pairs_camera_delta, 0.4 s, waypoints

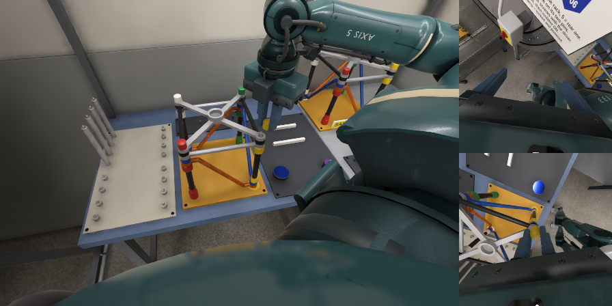R 84 -67 472, 1 66 75, 73 50 -46, 19. L -292 195 -136, -35 26 90, 68 -60 43, 110. Base. Head -42 48. Camera 554, 0 -67 -74

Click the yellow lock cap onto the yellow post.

R: position x=-10 y=+3 z=+3 rotation rx=+0.0 ry=-1.4 rz=-0.8 grip=-19 | L: position x=+1 y=+0 z=-1 | base forward=+1 left=+0 turn_left=+0.0 | head pan=+0.1 tilt=+0.0
